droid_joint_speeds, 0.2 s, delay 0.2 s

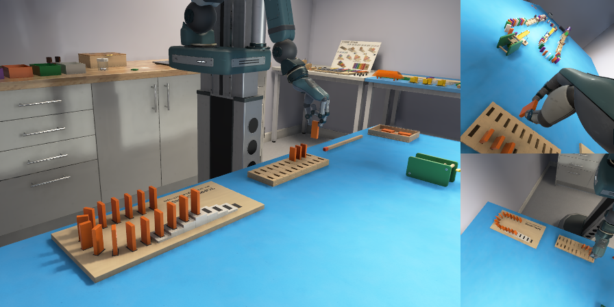R joints -90 40 125 -24 5, 44 492 151, -5 2 -100, 8 100 2, 9, tips 15 30 124, 16 63 125, 6 44 68. Torso joints 722. Base. Camera 1094 1085 433, -71 -63 -31, -67 74 2

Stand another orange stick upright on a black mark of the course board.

[-0.01, 0.01, -0.03, 0.01, 0.00, 1.00, 0.000, 0.000, 0.000, 0.000, 0.000, 0.000, 0.000, 0.000, 0.000, 0.000, 0.000, 0.000, 0.00]
